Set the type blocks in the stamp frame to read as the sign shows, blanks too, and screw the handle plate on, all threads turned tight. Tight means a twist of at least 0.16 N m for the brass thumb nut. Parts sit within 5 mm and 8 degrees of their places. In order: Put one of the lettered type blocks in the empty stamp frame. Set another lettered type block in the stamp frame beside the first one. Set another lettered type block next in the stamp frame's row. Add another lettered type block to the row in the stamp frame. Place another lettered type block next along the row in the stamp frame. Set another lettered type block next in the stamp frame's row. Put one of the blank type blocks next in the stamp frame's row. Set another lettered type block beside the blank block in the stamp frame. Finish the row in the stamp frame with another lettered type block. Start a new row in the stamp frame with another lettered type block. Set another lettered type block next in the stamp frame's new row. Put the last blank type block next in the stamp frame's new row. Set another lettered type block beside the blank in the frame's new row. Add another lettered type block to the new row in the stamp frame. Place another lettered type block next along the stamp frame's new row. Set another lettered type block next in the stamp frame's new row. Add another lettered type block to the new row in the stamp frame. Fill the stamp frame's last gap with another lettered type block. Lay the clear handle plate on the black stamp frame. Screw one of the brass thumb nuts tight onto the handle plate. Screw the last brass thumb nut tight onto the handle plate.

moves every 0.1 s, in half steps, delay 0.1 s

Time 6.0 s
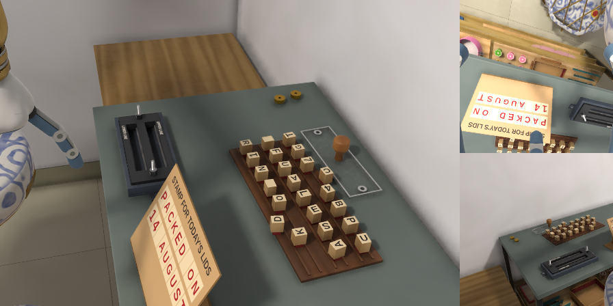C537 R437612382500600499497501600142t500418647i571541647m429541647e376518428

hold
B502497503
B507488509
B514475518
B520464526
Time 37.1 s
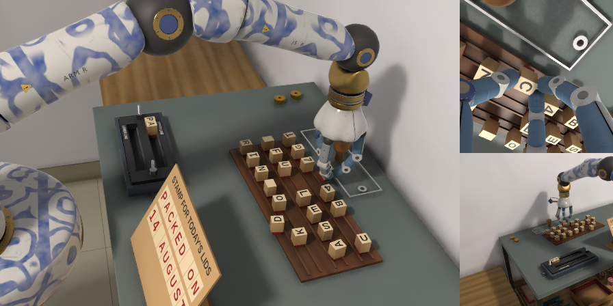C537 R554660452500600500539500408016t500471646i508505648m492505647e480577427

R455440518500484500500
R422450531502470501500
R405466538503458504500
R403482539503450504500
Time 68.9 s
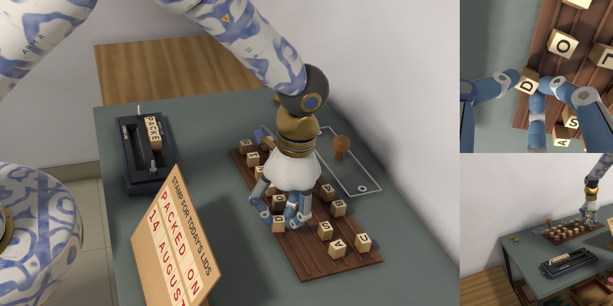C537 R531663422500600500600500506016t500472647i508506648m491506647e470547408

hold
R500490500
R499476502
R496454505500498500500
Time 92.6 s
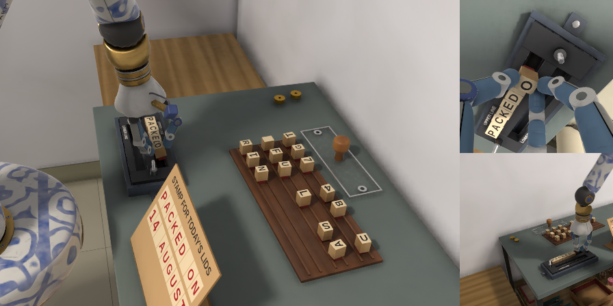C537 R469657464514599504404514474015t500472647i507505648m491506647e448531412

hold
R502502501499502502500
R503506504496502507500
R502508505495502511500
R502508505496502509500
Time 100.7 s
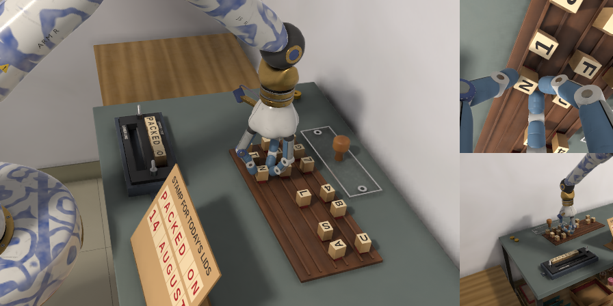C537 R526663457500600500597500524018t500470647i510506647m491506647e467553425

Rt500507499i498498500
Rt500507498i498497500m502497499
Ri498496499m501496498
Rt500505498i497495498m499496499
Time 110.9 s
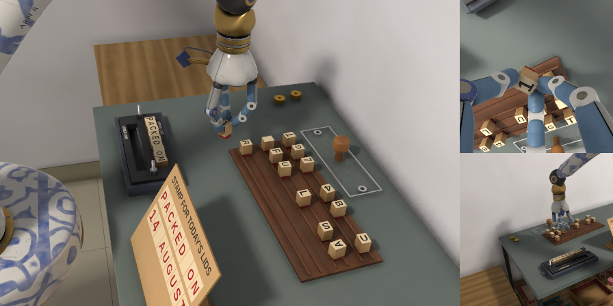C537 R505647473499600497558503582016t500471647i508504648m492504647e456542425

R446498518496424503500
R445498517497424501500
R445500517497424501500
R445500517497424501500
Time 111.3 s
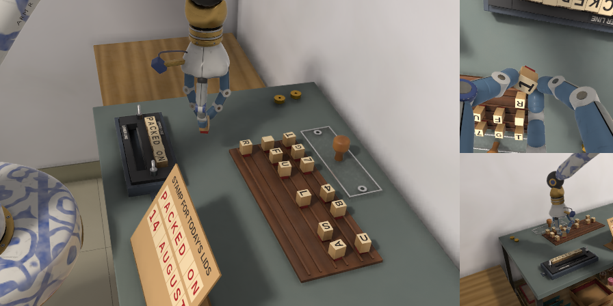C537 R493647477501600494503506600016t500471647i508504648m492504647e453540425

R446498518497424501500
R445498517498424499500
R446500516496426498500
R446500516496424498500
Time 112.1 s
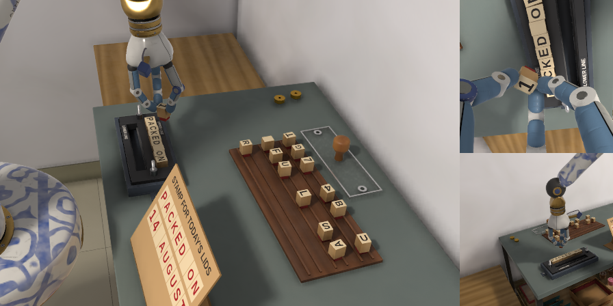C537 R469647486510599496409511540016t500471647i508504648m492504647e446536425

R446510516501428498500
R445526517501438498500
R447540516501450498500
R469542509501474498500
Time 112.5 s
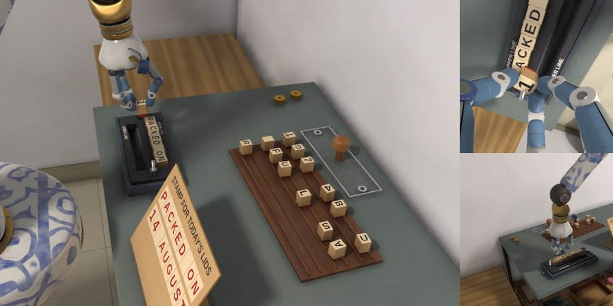C537 R458649489513599501401513492016t500471647i508504648m492504647e445536426

R487534503500492500500
R500518500
hold
hold
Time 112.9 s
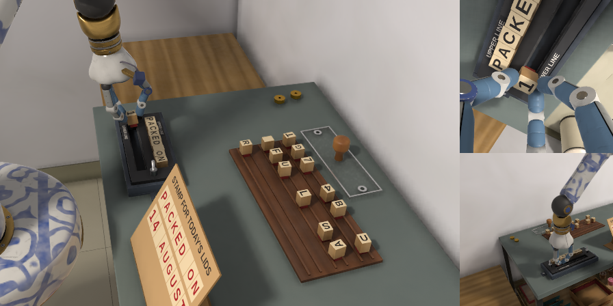C537 R452657491513599503404513475016t500471647i508504648m492504647e446538430

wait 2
R500500500
R497504501498498499500
R497508501496496500500
R497510501494496499500
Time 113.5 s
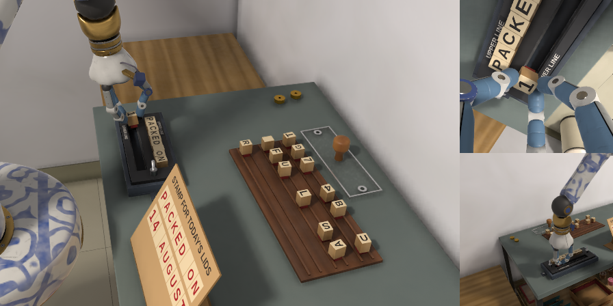C537 R452657491513599503404514475016t500471647i508504648m492504647e446539431

R499510502
R499508502
R500506500
R498504499
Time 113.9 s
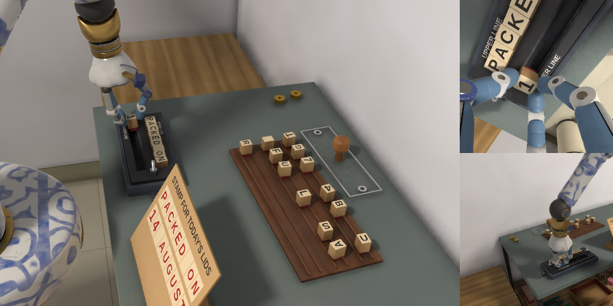C537 R452660491514599500405513472016t500471647i508504648m492504647e446541433

R498502499
R498502499
R500504500500500504500
R501504503498500508500
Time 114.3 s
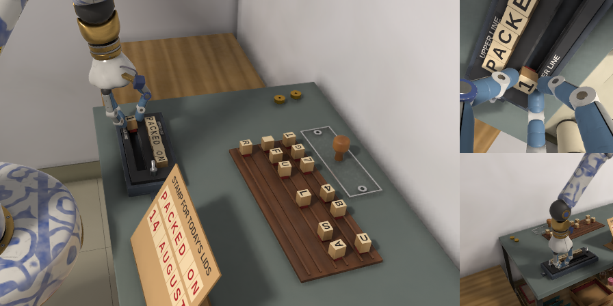C537 R452661491514599501405513472016t500471647i508504648m492504647e446541433

R503504504497500512500
R504506506496500513500
R504506506497500514500
R503504504498500513500
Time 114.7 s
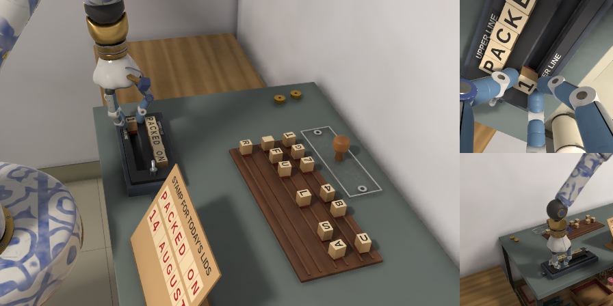C537 R452662492506600498404505472016t500471647i508504648m492504647e451544433

R502502501
hold
hold
hold
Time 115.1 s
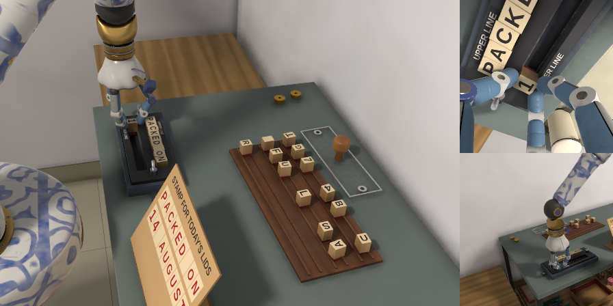C537 R452663493500600497404499472016t500471647i508504648m492504647e454546433

Rt500495500i503501500m497501500
hold
Rt500496499
Rt500497499i503502500m498502500
Ri501501500m497502500
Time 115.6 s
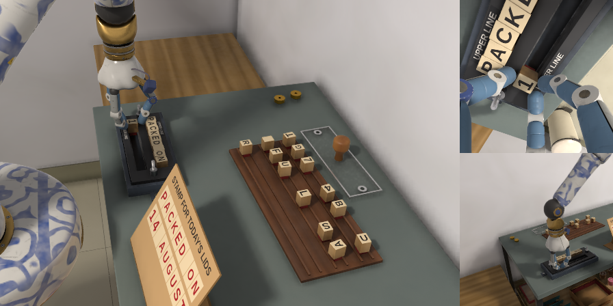C537 R452662493500600497404499472021t500467647i510505648m490505647e454546433

Rt500498501
Rt500500501
Rt500502502
hold
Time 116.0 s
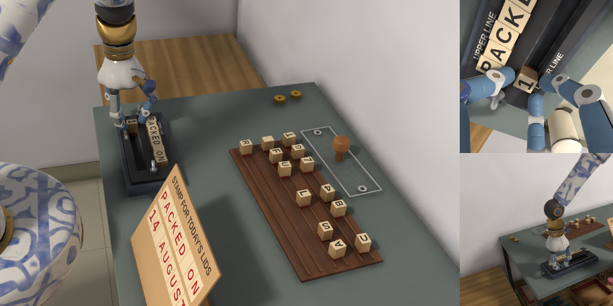C537 R452662493500600497404500472025t500466647i511506648m487507647e454546433

Rt500502501
Rt500501500
Rt500500499i501501500
Ri502502500
R500490500
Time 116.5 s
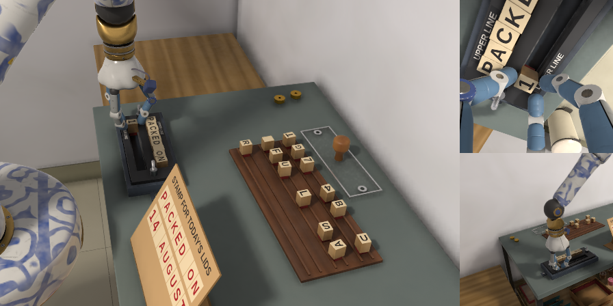C537 R452662493500600497404499472024t500468648i511506648m486507647e454546433

R502478496t500500499i502501500m500501500
R516462490500502500500i501501499
R536454482500508500500i501500499
R563462471500522500500i500500499
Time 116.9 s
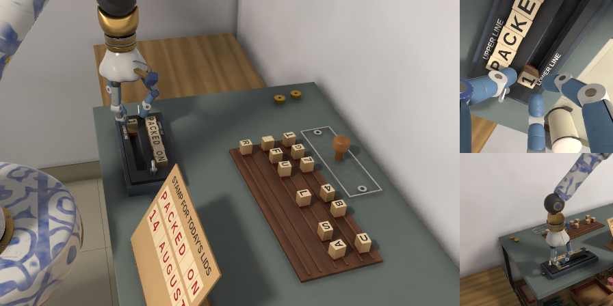C537 R455656491500600498403500474026t500468647i513508647m486508647e454544430

R586476460499534502500
R597486456500540500500
R595496455500542500500
R594500455500544500500
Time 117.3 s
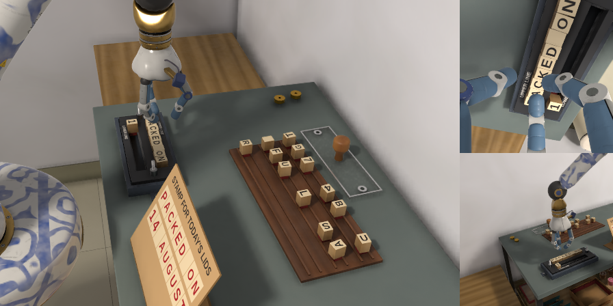C537 R474652482499600498400499499026t500468647i513508647m486508647e457541421

R596500454500544500500
R595500456501544498500
R595500456501544498500
R595498456501544498500
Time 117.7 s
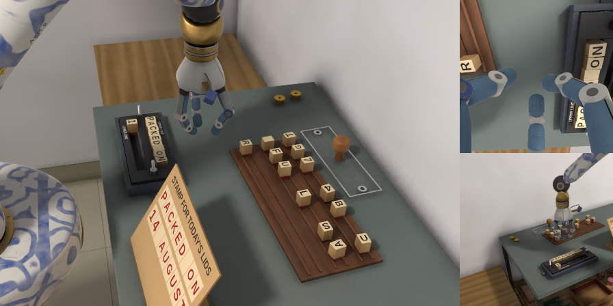C537 R495652472499600499406499533026t500468647i513508647m486508647e462542415

R595500456501542498500
R593500456498542499500
R595500457498544499500
R595500456501544498500
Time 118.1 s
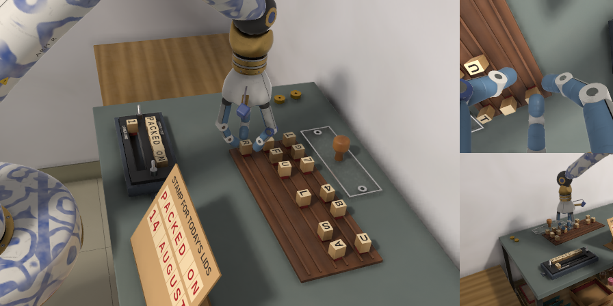C537 R513652463498600499419499558026t500468647i513508647m486508647e469547411

R595500456501542498500
R595500456501544498500
R595502455499542497500
R589512459499532497500
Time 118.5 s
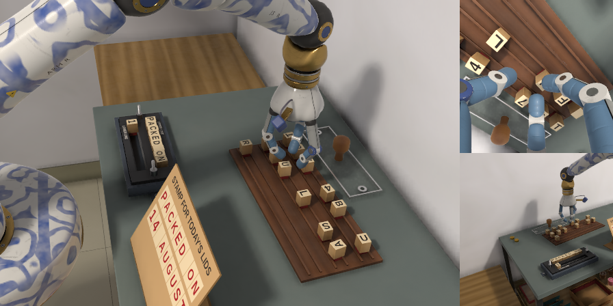C537 R537652452499600500447499584026t500468647i513508647m486508647e476555409

R578522465501522498500
R546528478501512498500
R517526493
R503514499
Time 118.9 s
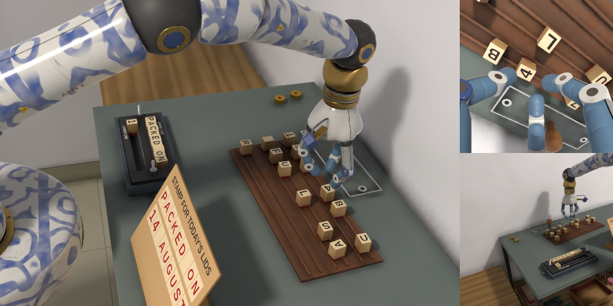C537 R550657445499600500459499591026t500468647i513508647m486508647e483567408

hold
R500500500
hold
Rt500498500i499499500m502499500
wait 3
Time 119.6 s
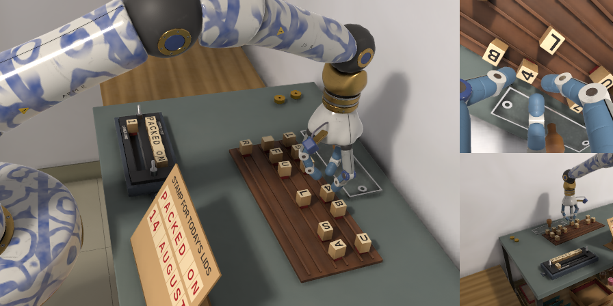C537 R551658445500600500459500591026t500467647i513507647m487508647e483568409

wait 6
R498510499
R498518499
R498520499
R500516500
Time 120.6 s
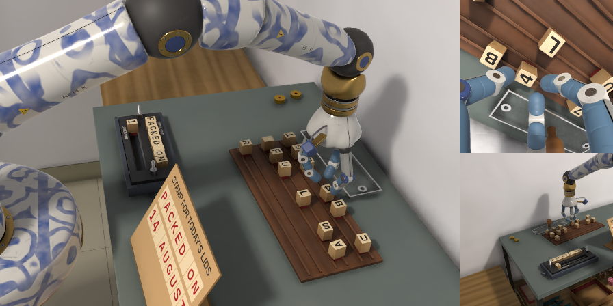C537 R550660445500600500459500591025t500466647i512507647m488507647e484569409

R500512500
R500508500
R501504498
hold
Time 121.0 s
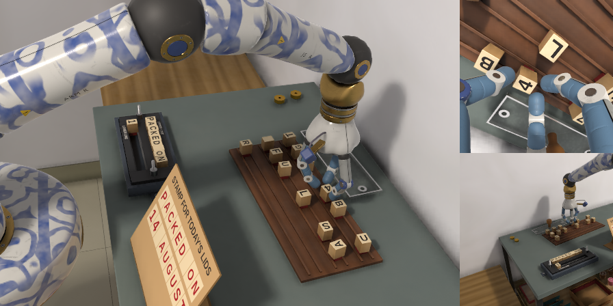C537 R550663445500600500459500591025t500466647i512507647m488507647e484570409

hold
hold
Rt500505500i497499500m503498500
hold
hold
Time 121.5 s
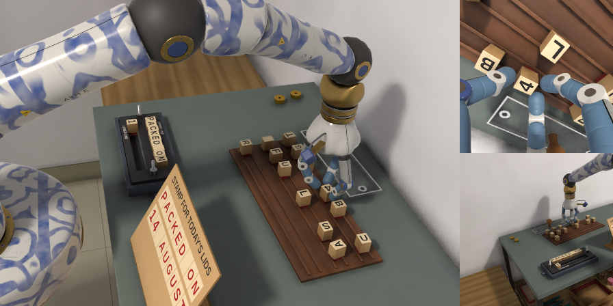C537 R550663445500600500459500591022t500469647i511507647m489506647e484570409

Rt500502500i498498500
Rt500503500i498498500m502499499
Rt500505499m503498499
Rt500506499i498498500
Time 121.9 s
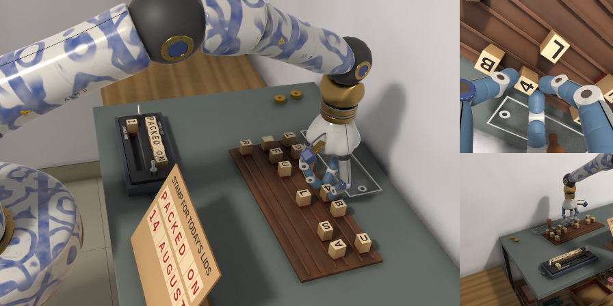C537 R550663445500600500459500591018t500471647i509506647m491506647e484570409

Rt500506498i498497500m503497498
Rt500506498m503496498
Rt500505498i497495499m502495498
Ri496494497
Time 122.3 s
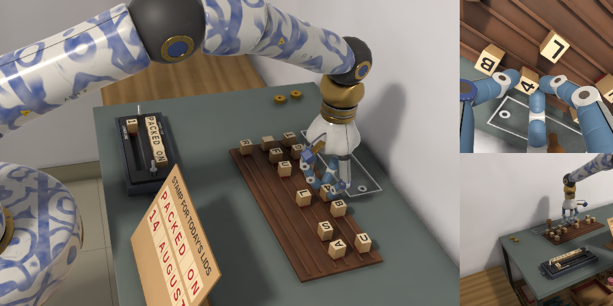C537 R550663445500600500459500591016t500472647i509506648m492506647e484570409

hold
R500498500
R500488500
R497476501
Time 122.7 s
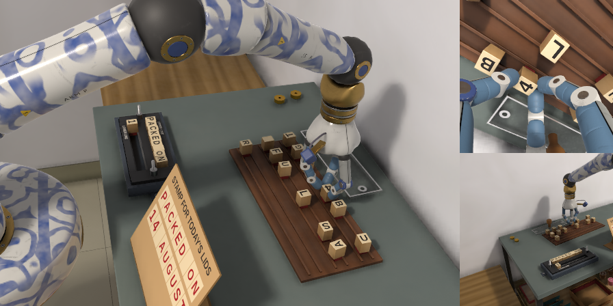C537 R550663445500600500459500591016t500471647i508505648m491504647e484570409

R492454503
R483436507498496499500
R449440522498484499500
R415452536498472499500
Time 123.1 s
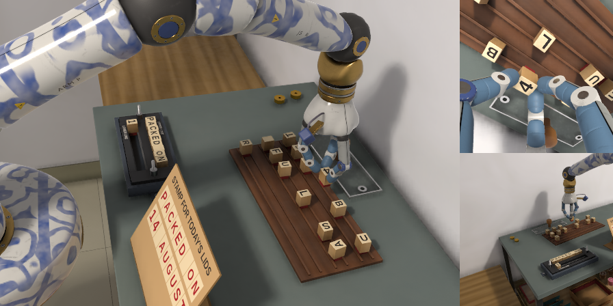C537 R547652447501600500457500590016t500471647i508505648m491504647e482564408

R400470540496462498500
R400488540496456498500
R399496542496454498500
R400498540496456498500
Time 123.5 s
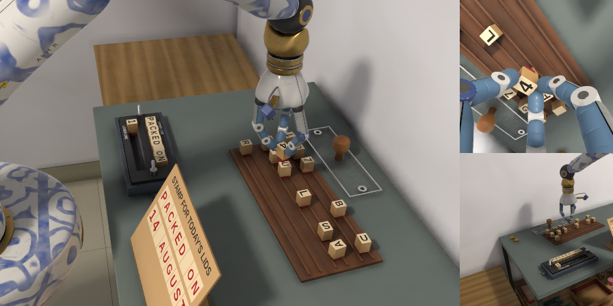C537 R529647455503600498435503576016t500471647i508505648m491504647e471549409

R400498540496456498500
R402500541497456496500
R402500541497456496500
R400498540499454497500
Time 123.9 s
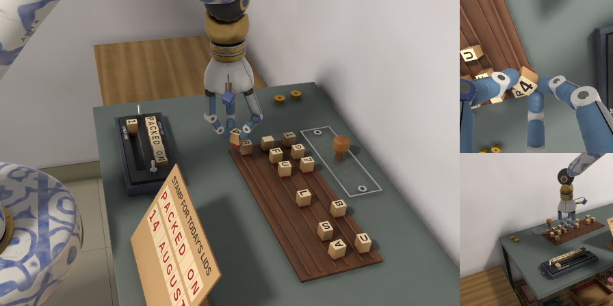C537 R504647465507600497412508546016t500471647i508505648m491504647e461540411

R402498541499454497500
R403500539499456497500
R403500539499456497500
R402500541499454497500
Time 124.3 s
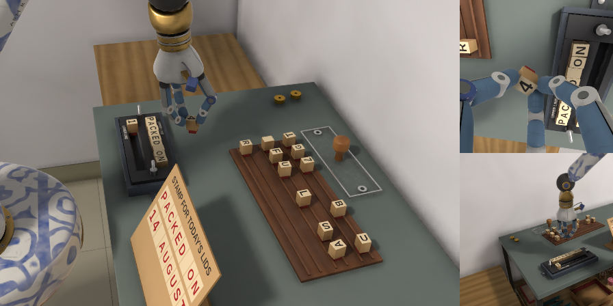C537 R482647475511599499401511513016t500471647i508505648m491504647e453535415

R402504541499456497500
R403510539502458496500
R413526535502468496500
R429542527501480498500
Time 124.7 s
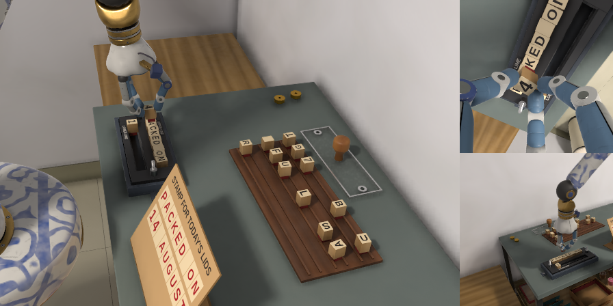C537 R461648484514599503403514480016t500471647i508505648m491504647e446533420

R459544515
R487534505
R500518500
hold
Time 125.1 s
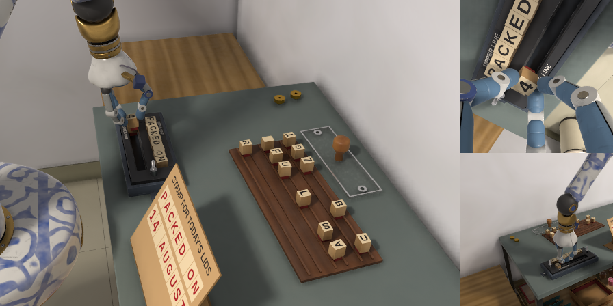C537 R453657487514599504404514474016t500471647i508505648m491504647e445536427

hold
hold
hold
R500500500499498502500
R500504500499492502500
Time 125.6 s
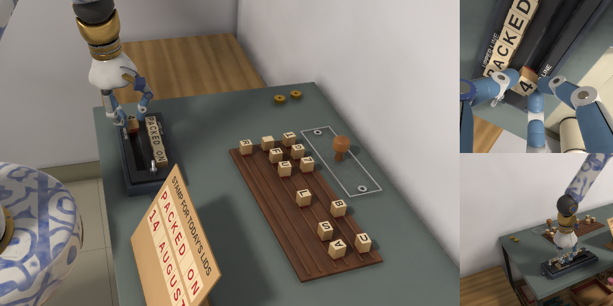C537 R453657487514599504404514474016t500471647i508505648m491504647e445537428

R501508498498484504500
R501510498498482504500
R502510501499488502500
R499510502
